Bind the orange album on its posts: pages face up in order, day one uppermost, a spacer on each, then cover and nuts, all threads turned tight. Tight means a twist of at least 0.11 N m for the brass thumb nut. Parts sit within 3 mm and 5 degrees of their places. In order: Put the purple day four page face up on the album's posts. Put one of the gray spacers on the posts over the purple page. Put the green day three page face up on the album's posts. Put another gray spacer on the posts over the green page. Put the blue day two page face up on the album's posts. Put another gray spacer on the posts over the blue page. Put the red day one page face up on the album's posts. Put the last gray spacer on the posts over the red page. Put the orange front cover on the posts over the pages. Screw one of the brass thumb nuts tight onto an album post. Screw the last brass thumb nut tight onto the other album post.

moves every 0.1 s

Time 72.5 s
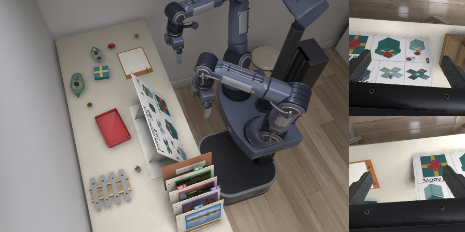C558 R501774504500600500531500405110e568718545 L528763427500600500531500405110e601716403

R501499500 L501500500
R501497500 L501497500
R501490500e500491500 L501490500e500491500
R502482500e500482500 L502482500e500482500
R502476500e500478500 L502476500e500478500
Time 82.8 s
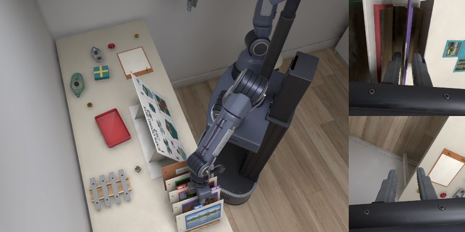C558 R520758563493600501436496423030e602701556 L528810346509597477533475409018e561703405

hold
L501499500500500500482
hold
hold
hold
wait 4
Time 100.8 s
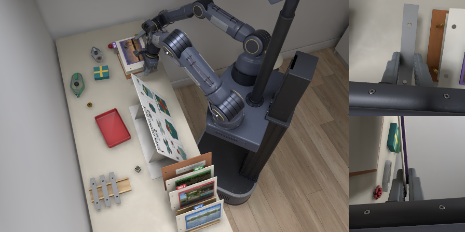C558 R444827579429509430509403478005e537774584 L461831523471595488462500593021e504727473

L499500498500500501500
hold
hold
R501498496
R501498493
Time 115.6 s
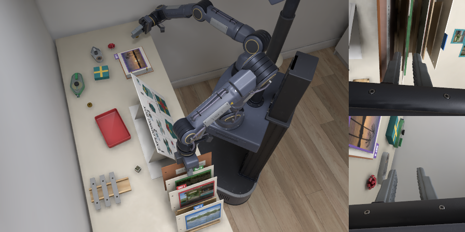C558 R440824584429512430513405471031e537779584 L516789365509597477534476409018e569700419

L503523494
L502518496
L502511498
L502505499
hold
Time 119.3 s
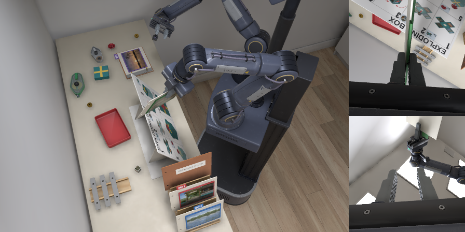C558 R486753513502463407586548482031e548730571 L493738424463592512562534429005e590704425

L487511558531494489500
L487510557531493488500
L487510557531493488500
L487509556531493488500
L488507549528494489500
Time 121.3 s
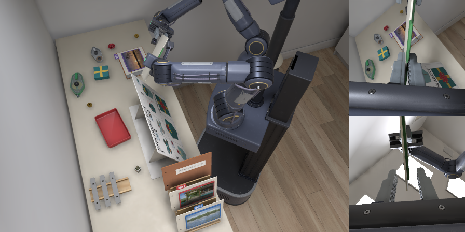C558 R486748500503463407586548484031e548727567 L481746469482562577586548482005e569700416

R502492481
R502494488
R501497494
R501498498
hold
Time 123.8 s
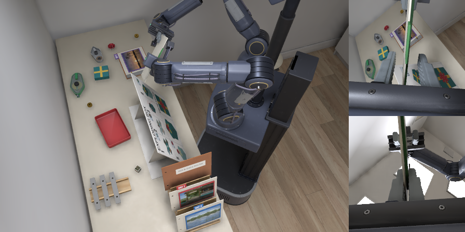C558 R486746495503463407586548484005e548725565 L481746469482562577586548482034e570700416

L503495495
L504490489500500501500
L505485481
L504487474499502503500
L500493469498505506500
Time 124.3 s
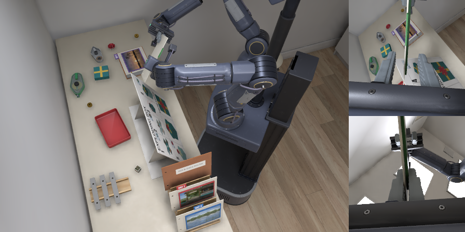C558 R486746495503463407586548484005e548725565 L482740459481562576584551480034e572700417

R499502504500500498500 L494506467496509511500
R496506510499500493500 L487521467494514517500
R492512519496500486500e495508505 L482532467493517521500
R487518529494499480500 L480537468492518523500
R483525538493499474500 L479541466490520524500
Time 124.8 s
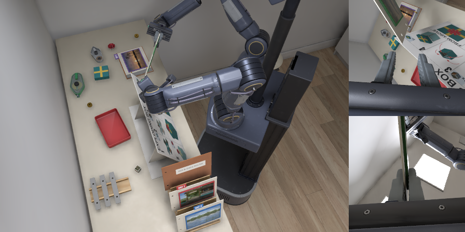C558 R481753505494458409595524482005e547729568 L473755441480564574551571452034e561700415

R480528543493499470500 L479540466489521524500
R479530544492499469500 L479537466488521521500
R479531543492500470500 L480534465485522516500
R479534543492501469500 L480533462482523513500
R479536541492502470500 L480530462480524511500
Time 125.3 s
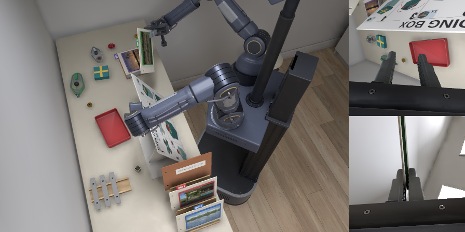C558 R468771529468457416592464483005e544741577 L461775421488577562501563422034e540703411

R480538540492503471500e496519510 L480529460478524510500
R480539539493504471500 L480529460478524509500
R480539539494505472500 L480529460478524508500e472515493
R480540540495505474500 L480530462478524507500
R480539540496506476500 L480532464480524505500
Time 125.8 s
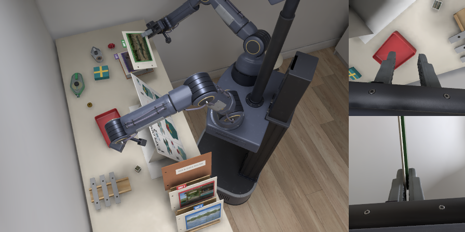C558 R456793551442472424559421483005e542751582 L450792399497595530455525414034e523711407

R480540541498506476500 L480537466480526503500
R480539541499506477500 L482542468480526500500
R481537541500507478500 L484544471481526497500
R483538539500506480500 L485547472481526495500
R485537533500505483500 L484547473481526494500
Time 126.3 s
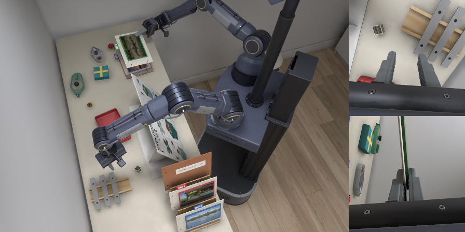C558 R445815573427499431521404480005e540762585 L440817381509599494419503442034e505724407

R489533525500504486500 L485543476482524494500
R494527516500503491500e493522497 L487536480485520496500
R499518507500502496500 L491524485490514498500
R501510502 L495513492494509499500
R501505501 L498506497496504499500
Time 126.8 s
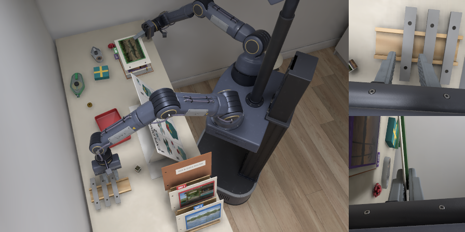C558 R442827579425508434508403479005e537772584 L434832373510595471405500467034e493736409

L500501499498501500500
hold
hold
hold
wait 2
L502499502
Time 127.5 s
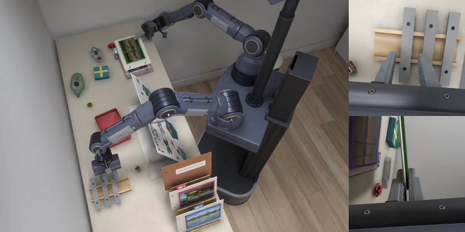C558 R442827579425508434509403479005e537773584 L434832372510595470405500468034e493736410

hold
hold
hold
L501501500
L501504500
L501509499
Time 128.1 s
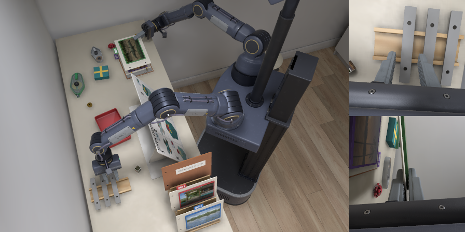C558 R442827579425508434509403479005e537773584 L434834373510595470405500468034e492736410

L502513498
L502516497
L503517496
L502515496
L502510497
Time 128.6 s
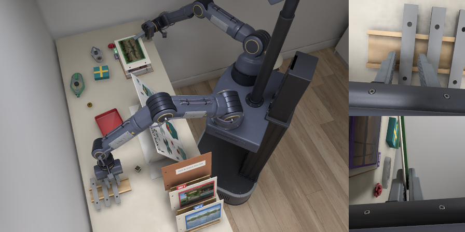C558 R442827579425508434509403479005e537773584 L435843371510595470405500467034e490741409

L502506499
L502502499
hold
L501499500
hold
hold
L501499501500500500466
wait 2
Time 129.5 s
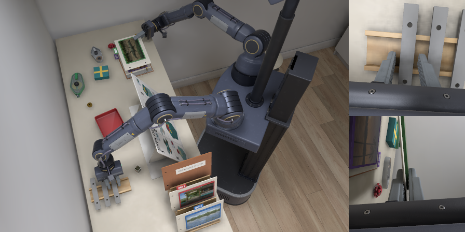C558 R442827579425508434509403479005e537773584 L435844370510595470405500468034e489743408

hold
hold
hold
hold
L501495500
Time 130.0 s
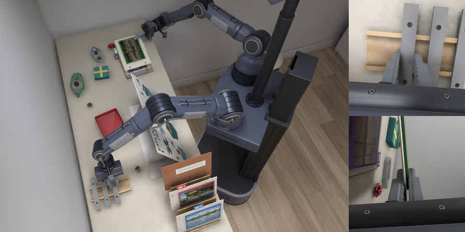C558 R442827579425508434509403479005e537773584 L435844370510595470405500468021e489743408

L501491500
L501484502500501500500
L502480506501502499500
L501478516501505497500
L500480528501508495500
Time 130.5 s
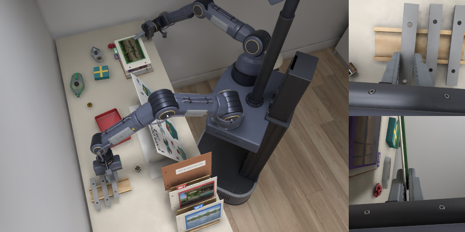C558 R442827579425508434509403479005e537773584 L435835375512595470404503473021e492738410

L500485541502512492500
L500490551503515490500
L500493556503516489500
L500493557503517489500
L500493557503517489500
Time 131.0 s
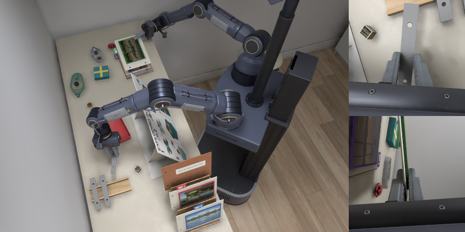C558 R442827579425508434509403479005e537773584 L434830404521593470403522503021e490735420

L500493558504517489500
L499494557504517489500
L500494556504516490500
L502495557504516492500
L503496558504516494500
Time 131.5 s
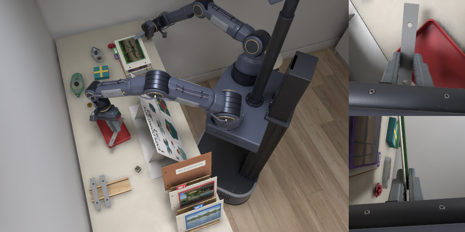C558 R442827579425508434509403479005e537773584 L433827436528591469414538535021e485739434

L505498558505514496500
L507500556506513498500
L508500556507513500500
L509500557507513500500
L509501557506513500500
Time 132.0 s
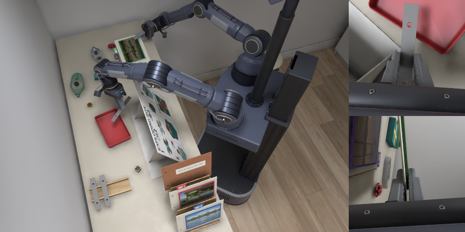C558 R442827579425508434509403479005e537773584 L437828468523593473428535559021e485740446

L510501558506514501500
L514501555506514504500
L519501552505514508500
L523501548505513511500
L526502549505513514500
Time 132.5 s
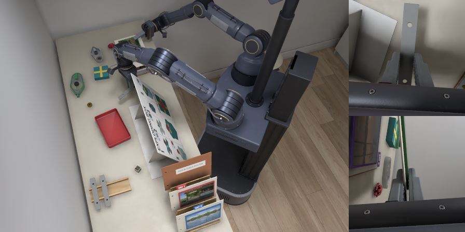C558 R442827579425508434509403479005e537773584 L446829497503597478443520579021e490736458

L528503548504513515500
L528502547504513515500
L526501541504512514500
L522501535503510512500
L515501524502507508500
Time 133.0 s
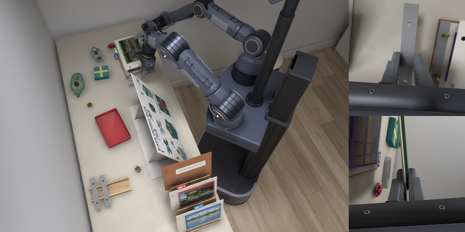C558 R443827579425508434509403479005e537773584 L459830521474596486459502591021e501728470

L510500515502505505500
L505499506
hold
L500500499500500500500
hold
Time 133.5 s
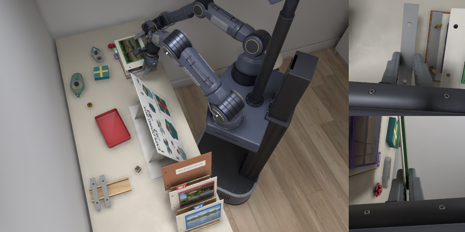C558 R442827579425508434509403479005e537773584 L461830523471595488462500592021e504727473

hold
L501499498
R501499497
R502499495
R503498491
R504498487
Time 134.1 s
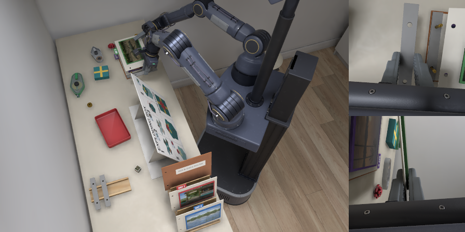C558 R443827578425507434509403479005e537771584 L461830523471595488462500592021e504727473

R504499487500499501500
R503500491
R502500495
R501500498
R501502499
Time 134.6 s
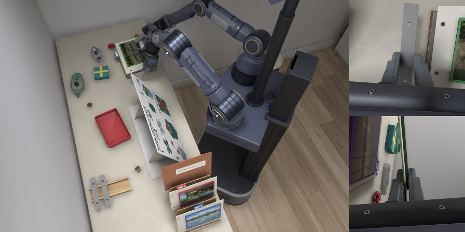C558 R444827574426507434510403479005e537770583 L461830523471595488462500592021e504727473

R501505499
R501507499501500500500
R502508498503500501500
R502508497505500502500
R502505497504500502500
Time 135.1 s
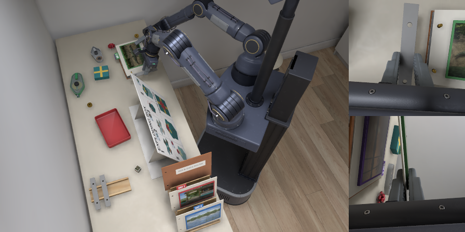C558 R444832573425509434511404475005e537772583 L461830523471595488462500592021e504727473

R501502497503500501500
R501500498
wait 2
R501499499500500500540
R501499499500500500540
R501499499500500500540
R501499499500500500540
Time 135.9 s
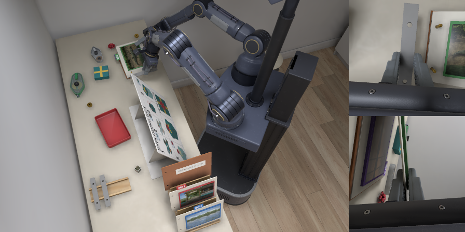C558 R444833573425510434512405472005e537771583 L461830523471595488462500592021e504727473

R501499499499500500540
R501499499499500500540
R501499499500500501540
R501498499501500501529
R501499499500500500500
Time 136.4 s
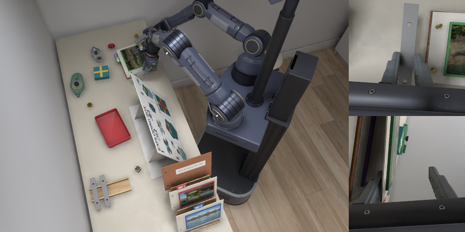C558 R444833573425509434512405473074e537772583 L461830523471595488462500592021e504727473

hold
R500499500
R499498503
R497499507
R495499513
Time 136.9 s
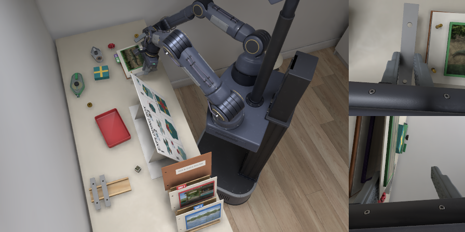C558 R444833575425509434512404473074e537773584 L461830523471595488462500592021e504727473

R494497516
R493493518
R494488516
R495482512
R497481508
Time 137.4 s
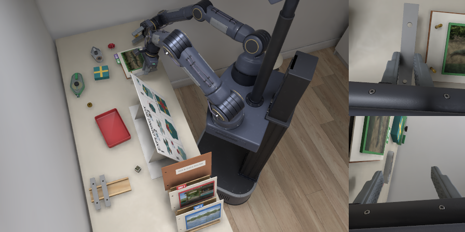C558 R440828584425509434512404473074e537779585 L461830523471595488462500592021e504727473

R499484504
R500490500
hold
hold
R501499499
hold
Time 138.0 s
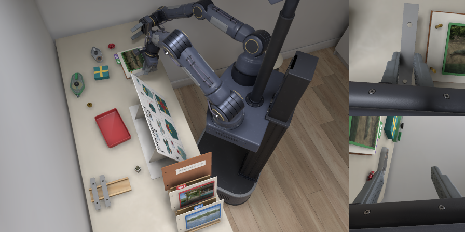C558 R439824585425509434512404473074e537776585 L461830523471595488462500592021e504727473

L500500501
L498501504
L494504509500500501500
L490507515
L489509519499500501500
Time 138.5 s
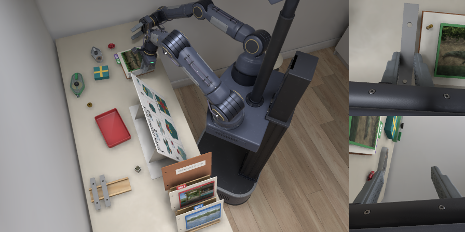C558 R439824585425509434512404473074e537776585 L457833529470595487461500592021e502731476

L488509521
L490508518500500501500
L493505512
L496502506
L498501502500500501500
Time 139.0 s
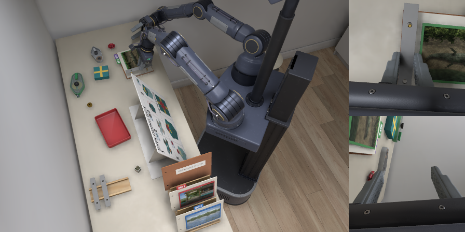C558 R439824585425509434512404473074e537776585 L453836536469594487461500592021e501739483

L500503500
L501505499
L501507499
L500509498
L500508499
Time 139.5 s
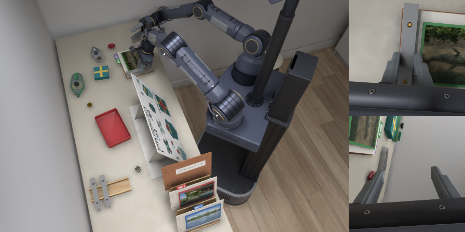C558 R439824585425509434512404473074e537776585 L453840536469594486461500592021e500741485

L501505499
L501502499
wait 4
L500499498
L500499497
hold
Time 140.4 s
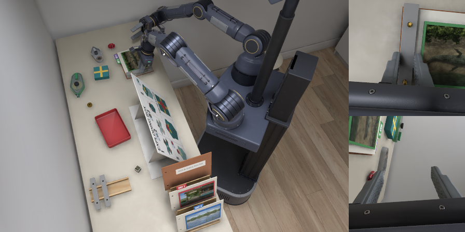C558 R439824585425509434512404473074e537776585 L453842536469594486461500592021e500742485

hold
hold
L501503498
L501506498
L501507498
L500506499
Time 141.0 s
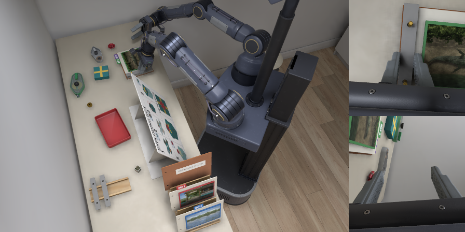C558 R439824585425509434512404473074e537776585 L453844536469594486461500592021e500743486

L500504499
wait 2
R501499499500500500460 L501499499500500500510
R501499499500500500460 L501499499500500500505
R501499499501500500460
hold
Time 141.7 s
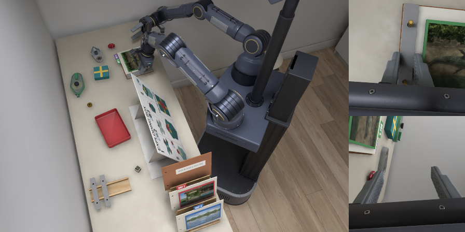C558 R439824585425509434512405473074e537776585 L453845536469594486461500592022e499744486

R501498498500500500500
R501499498500500500471
hold
hold
L500497498
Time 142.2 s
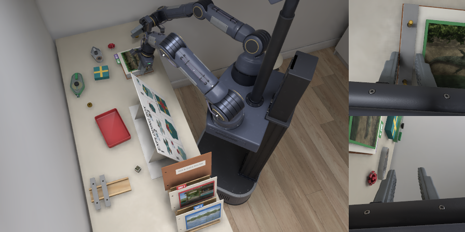C558 R439824585425510434512405472030e537776585 L453845536469594486461500592026e499744486

L500493498
L501487498501499500500
L503479497
L506473490502496499500
L511470481505491498500
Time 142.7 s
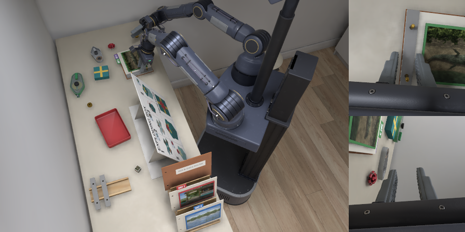C558 R439824585425510434512405473030e537776585 L454836534470594487458499591026e501737482

L516470471508486497500
L522471462511481495500
L525474457512479494500
L526475456513478494500
L527474454513477494500
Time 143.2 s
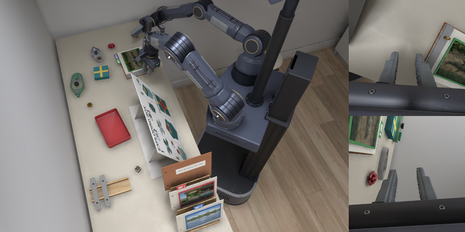C558 R439824585425510434512405473030e537776585 L466821514480598499429487569026e507717458

L526474455513478494500
L526474454513477494500
L526474454513477493500
L525475455512478494500
L524475455511478494500
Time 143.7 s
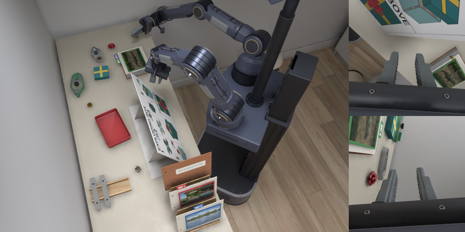C558 R439824585425510434512405472030e537776585 L479807489487598517406483530026e525704428

L522477452509477494500
L520479449506477495500
L519482447502477495500
L517484445500478494500
L516485445499478494500
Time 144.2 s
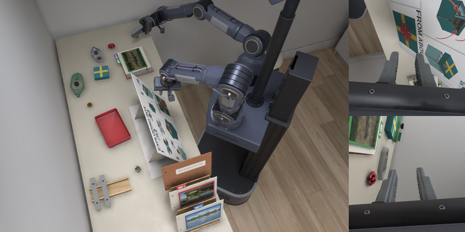C558 R439824585425510434512405472030e537776585 L490796462488597521401491486026e553702409

L516485443498478495500
L516486444497479495500
L516485442497478494500
L515485442498477494500
L515486444498478495500
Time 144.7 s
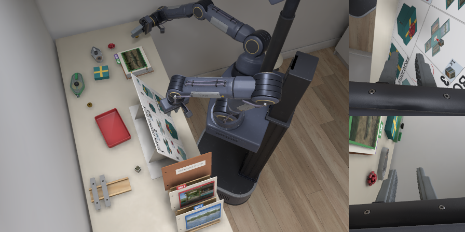C558 R439824585425510434512405472030e537777585 L499789431490598514416500446026e577706405

L516485444497478495500
L516485443497478494500
L516485443498478495500
L516485443498478495500
L517485442497478494500
